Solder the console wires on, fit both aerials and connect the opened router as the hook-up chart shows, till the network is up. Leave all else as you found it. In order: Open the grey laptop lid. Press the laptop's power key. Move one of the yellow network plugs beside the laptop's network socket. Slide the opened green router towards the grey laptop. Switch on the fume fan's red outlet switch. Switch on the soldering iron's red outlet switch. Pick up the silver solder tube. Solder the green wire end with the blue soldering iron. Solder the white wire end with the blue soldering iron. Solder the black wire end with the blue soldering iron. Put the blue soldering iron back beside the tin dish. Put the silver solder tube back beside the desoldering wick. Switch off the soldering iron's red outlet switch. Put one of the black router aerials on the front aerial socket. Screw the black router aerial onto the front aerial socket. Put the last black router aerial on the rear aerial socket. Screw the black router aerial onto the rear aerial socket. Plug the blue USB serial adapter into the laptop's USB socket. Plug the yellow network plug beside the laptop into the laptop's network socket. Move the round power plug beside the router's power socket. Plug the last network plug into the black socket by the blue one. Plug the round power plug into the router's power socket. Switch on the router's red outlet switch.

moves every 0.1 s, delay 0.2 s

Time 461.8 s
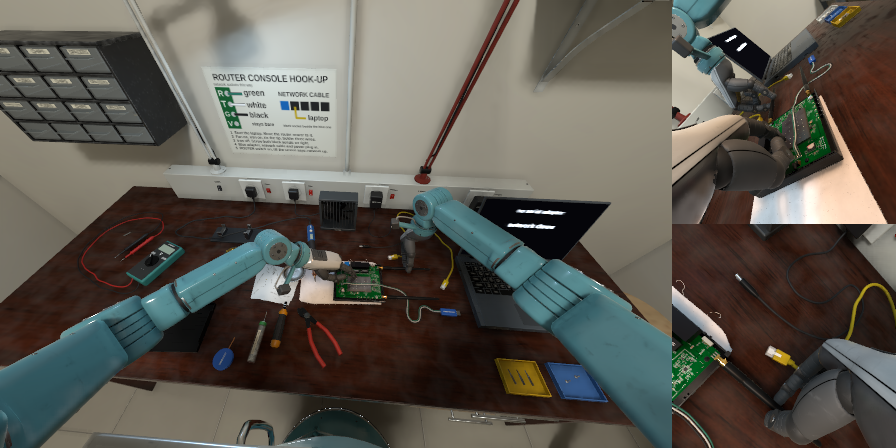C546 R554639340497581442505558581002t515535624i516560624m507545563e587576283 L499641331514599504405515474000t533422595i529390621m505460564e416590277 E503547

R501500497522500499500
R501499495533500498500
R500499492539500498500t500499500i500500501m500500502
R499499492542500498500t500498500m500499507
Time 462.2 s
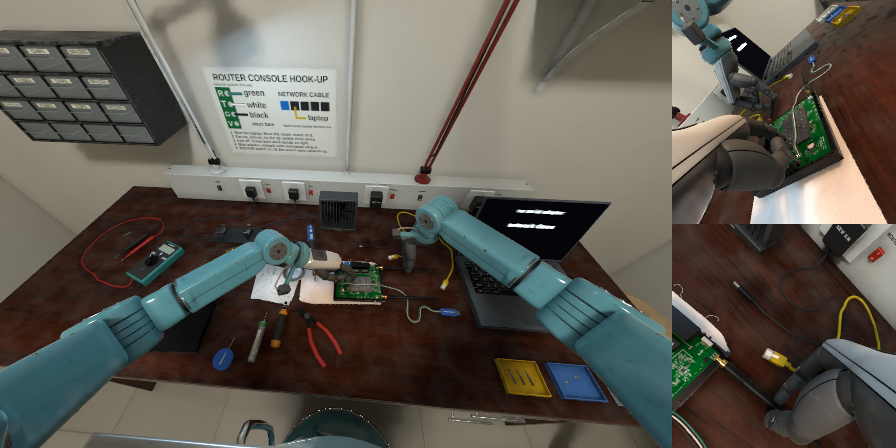C547 R555640340498594465506535593002t515535624i516560624m507545563e599581272 L499641331515599504405515474000t533422595i529390621m505460564e416590277 E503547

R498500492541500498500i500501501m500499505
R498501493538499498500m500498506e507520457
R499502494534499498500m500498504e500519463
R499502496522499499500
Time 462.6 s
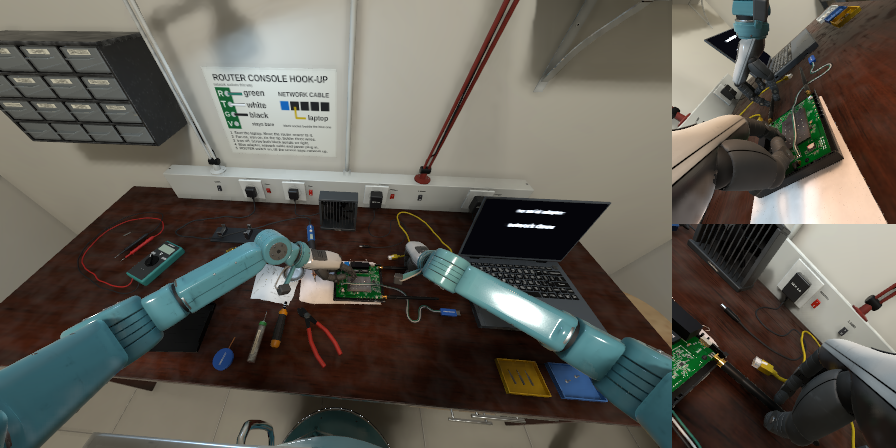C546 R554639339501597523506477597003t515534624i516561626m507544568e607589253 L499641331515599504405515474000t533422595i529390621m505460564e416590277 E503547

Rm500500502
Rm500501502 Li500502501
hold
Rt501499501
